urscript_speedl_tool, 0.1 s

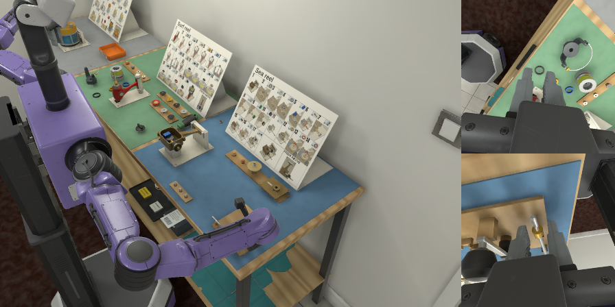R 18 1012 725, -31 86 40, -79 0 -61, 26. L -743 787 1590, 0 100 0, 44 0 90, 17. Base. Camera 1043, 0 67 74, 100 0 0

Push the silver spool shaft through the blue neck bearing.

speedl(in_tool([0.006, -0.003, 0.007, 0.00, 0.00, 0.00]), a=5) # right
rq_move(183) # right
speedl(in_tool([0.000, 0.000, 0.000, 0.00, 0.00, 0.00]), a=5) # left
rq_move(208) # left
set_base([0.000, 0.000, 0.00])
